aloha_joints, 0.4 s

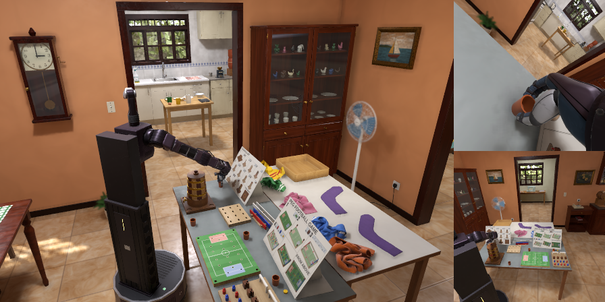R joints 45 45 -70 41 -56 42 98, 517 -341 34, 0 -1 -100, 71 71 0, 30, tips 13 16 105, 20 58 106, 5 58 106, -8 34 56, -18 33 50. Torso joints 789. Base. Camera -1286 -1267 1127, 83 40 -38, 43 -90 -2
[0.777, 0.786, -1.224, 0.712, -0.973, 0.730, 1.712, 0.37, 0.013, 0.016, 0.105, 0.020, 0.058, 0.106, 0.005, 0.058, 0.106, -0.008, 0.034, 0.056, -0.018, 0.033, 0.050, 0.789, 0.000, 0.000, 0.000]

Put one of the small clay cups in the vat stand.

[0.779, 0.796, -1.228, 0.729, -0.976, 0.726, 1.724, 0.16, 0.013, 0.028, 0.102, 0.020, 0.053, 0.104, 0.005, 0.053, 0.103, -0.008, 0.034, 0.054, -0.018, 0.033, 0.048, 0.789, 0.000, 0.000, 0.000]
